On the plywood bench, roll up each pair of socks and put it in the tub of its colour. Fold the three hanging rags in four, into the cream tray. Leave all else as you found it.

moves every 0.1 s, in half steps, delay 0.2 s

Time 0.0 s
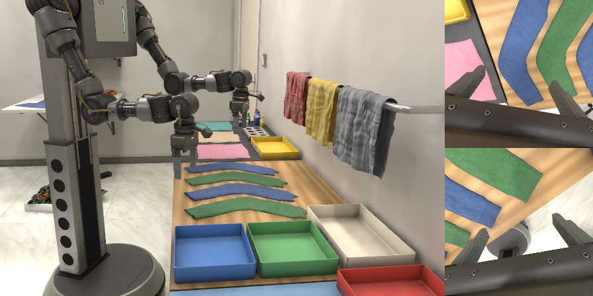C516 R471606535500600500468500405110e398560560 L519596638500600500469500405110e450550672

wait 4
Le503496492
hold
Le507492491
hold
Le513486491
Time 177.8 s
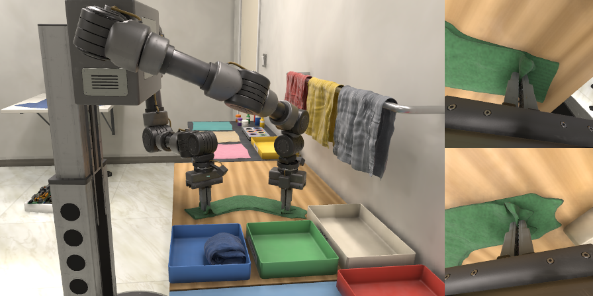C516 R552635530501600500591499458003e516535492 L488636528505600492415500447004e439594594

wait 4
R500502500 L500502500
hold
R500504500500500502500 L500504500
R500502500500500502510 L500502500500500500510
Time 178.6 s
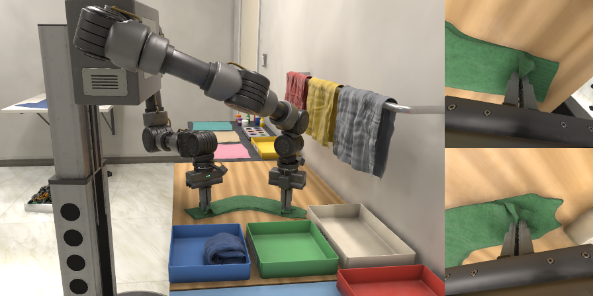C516 R553636530501600500591499458003e516536492 L488636528505600492415500447004e439594594

R502500498500500500506 L498502498500500500504
R504500496500500500511 L496502498500500500508
R509500495 L494504495
R508500497500500500513 L494502495500500500508
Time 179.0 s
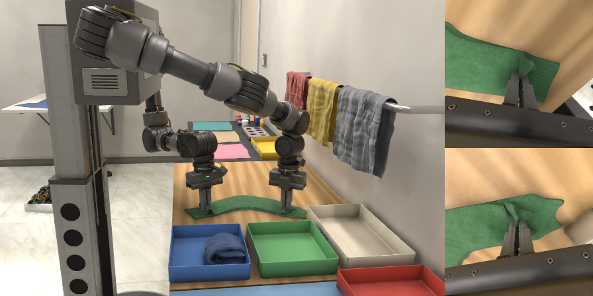C516 R553636530500600500591500458008e516536493 L488636528505600492415500447013e439594594

R508500497 L494502495
R506498497500500500508 L494500497500500500506
R508500497 L492498495
R508500497500500500507 L492500495500498500506
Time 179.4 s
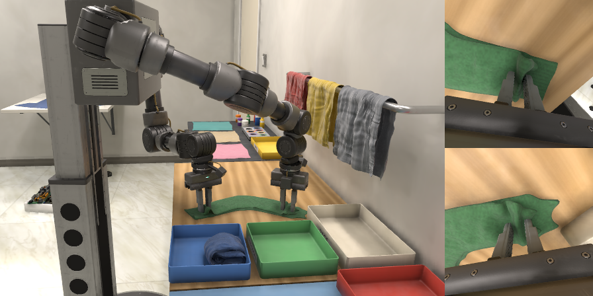C516 R554636529500600500591500458027e516536494 L487636527505600492415500447022e439594594

R508502497 L494502495
R509502495500500500507 L494502497500500500506
R506502497 L494502497
R506502497500500500507 L494502495500500502506
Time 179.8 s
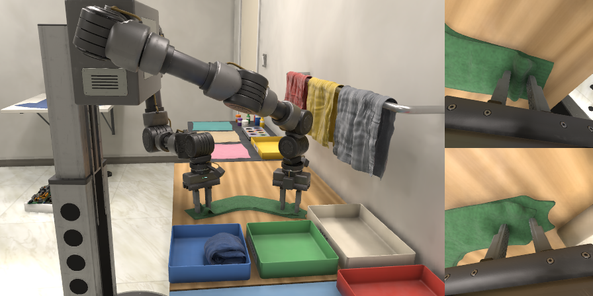C516 R556636529500600500591500458036e516536495 L486636527505600493416500446029e439594594

R506502497 L494502495
R508502497 L494500495500500500500
R506502497 L494502497500500500497
hold
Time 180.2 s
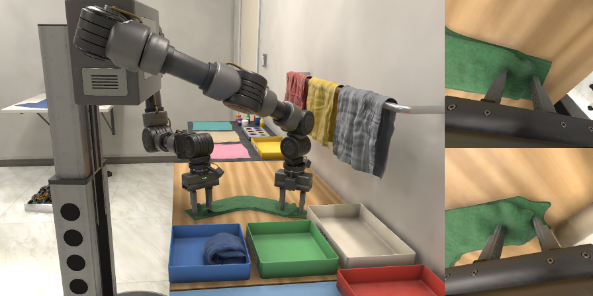C516 R557636528500600500591500458050e515536497 L484636526504600493416500446040e439594594

hold
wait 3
R500498500 L500498500500500500503
R500488500e500488498 L500488500e500486500
R500470500e500470500 L500472500e500470500
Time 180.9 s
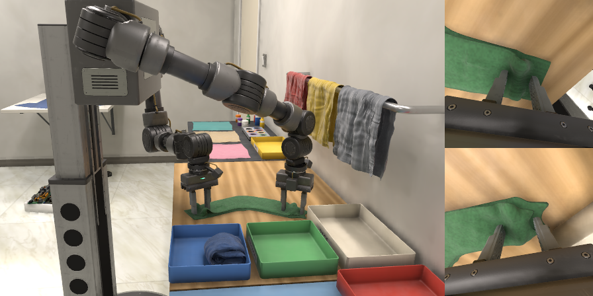C516 R558637528500600500591500458050e515536498 L484637526505600493416500446038e439594594

R500452500e502454496 L500454500e500456498
R500440500e505446488 L500440500e500452498
R500444500e505448490 L500444500e500452498
R500452500e500452498 L500452500e500454500
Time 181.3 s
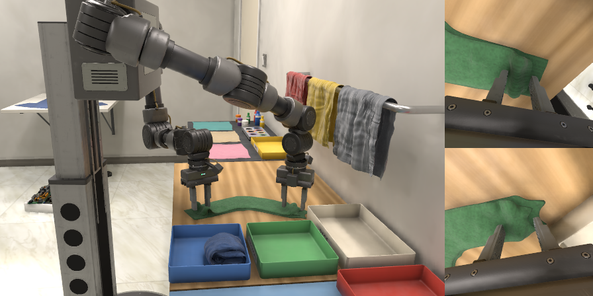C516 R558630528500600500591500458050e515529497 L484630526505600493416500446040e439587594

R500458500e500456502 L500458500e500454500
R500456500e500456500 L500456500e500454500
R500454500e500454498 L500454500e500454500
R498456500e500456500 L500456500e500454500
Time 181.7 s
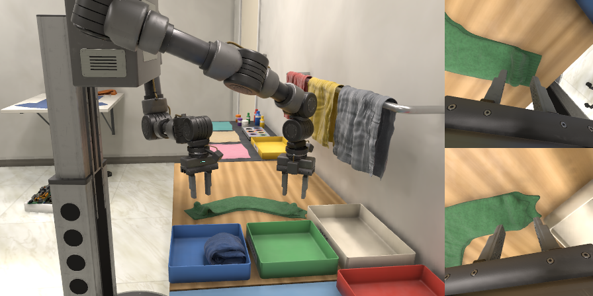C516 R558621528500600500591500458050e516520496 L484621526505600493416500446041e439578594

R500464500e495460508 L500464500e500454502
R500478500e493474511 L500478500e500464502
hold
hold
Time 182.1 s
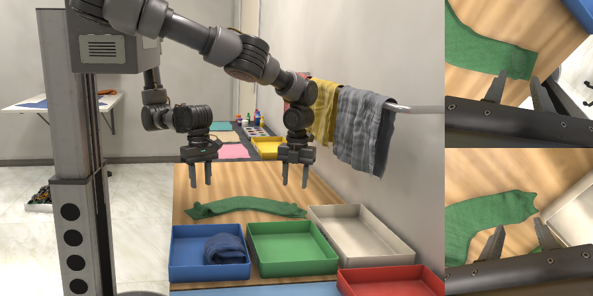C516 R558613528500600500591500458050e515513497 L484613526505600493416500446041e439572594

hold
hold
hold
hold
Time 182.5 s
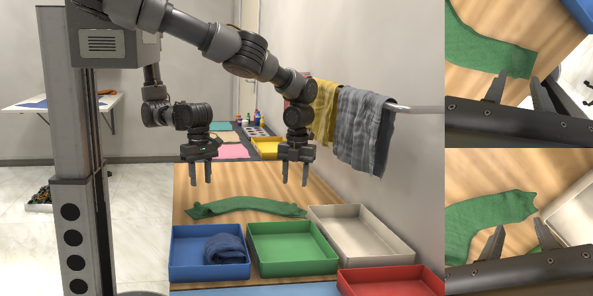C516 R558613528500600500591500458050e515512498 L484613526505600493416500446041e439570594

L502498500500498500500
L508498503498492498500
L516500506494486497500
L521500508490478495500e491502511
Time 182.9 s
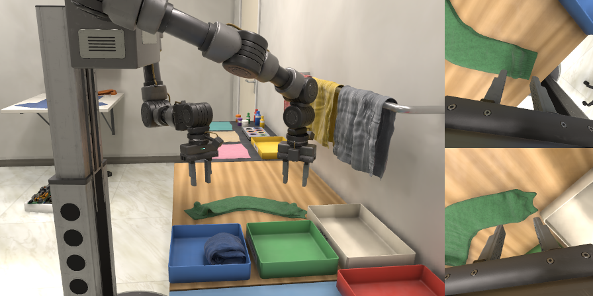C516 R558613528500600500591500458050e515512498 L485612526505600492417500445041e439570594

L529498511486470495500e487502513
L535496515485462492500e486502517
L542496522481454492500
L548494527478448494500
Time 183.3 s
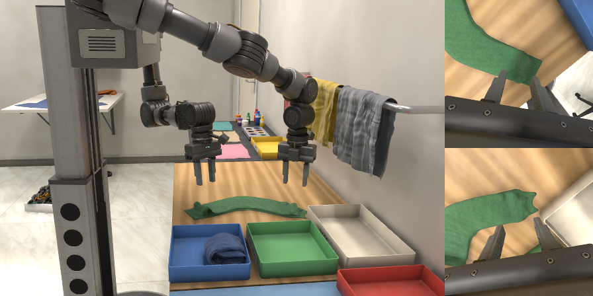C516 R558613528500600500591500458050e515512498 L490612528511598486428498430041e438570597

L553492533475444494500
L555488537471440493500e481504528
L556486546467436493500e481504534
L557480554464434495500e480502538
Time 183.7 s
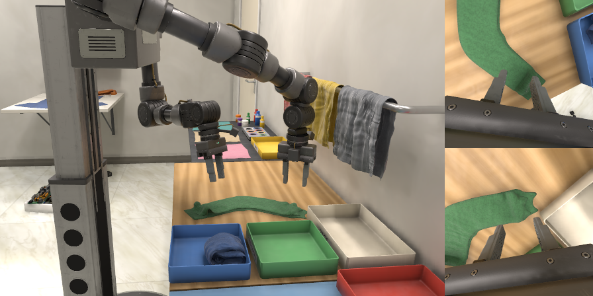C516 R558613528500600500591500458050e515512498 L500611534522595476458487410041e434571602

L557476560460432498500e476500540
L554472565456432500500e476498540
L548470569454434500500e474500544
L541466576452436501500e471498547
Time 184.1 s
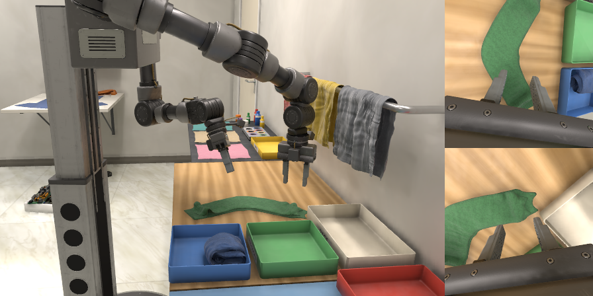C516 R558613528500600500591500458050e515512498 L509607543535588467493467406041e431571607

L533462576451440505500e473496546
L527460579449442507500e473494546
L517460578449446509500e472494543
L507460575451452511500e472494543
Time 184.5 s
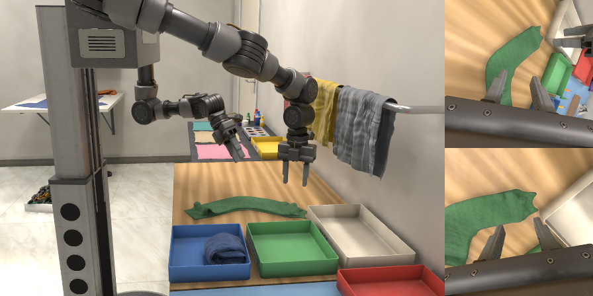C516 R558613528500600500591500458050e515512498 L517599559550575457534437430041e425570617

L499458572452458513500e474492542
L493460568454462516500e476490538
L488464565456466516500e476490536
L482466557460470518500e477490534
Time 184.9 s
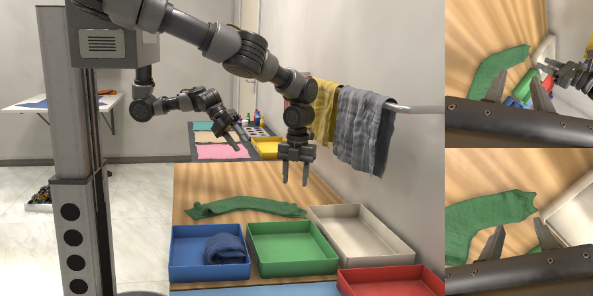C516 R558613528500600500591500458050e515512498 L518592573558565451556425465041e420569625

L479470552464476519500e479490532
L477474546468480519500e481490528
L476478540472482517500e484490525
L477482534476484516500e484492523
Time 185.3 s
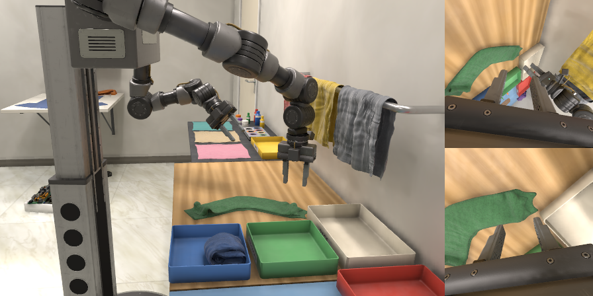C516 R558613528500600500591500458050e515512498 L514586583559559446568427495041e416567632

L479484526481488514500e488492519
L484488521485490513500e492494515
L489490515489494509500e495496510
L491496509493496505500
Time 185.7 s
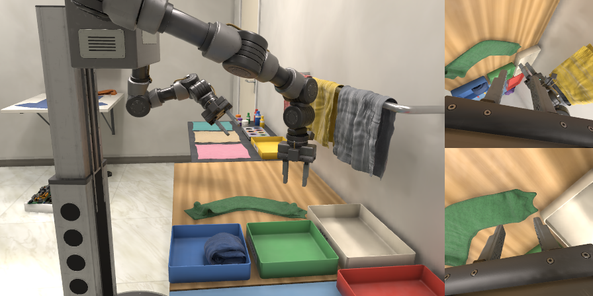C516 R558612528500600500591500458050e515512498 L510583589559558443574434510041e414566635

L495496506496498504500
hold
hold
hold
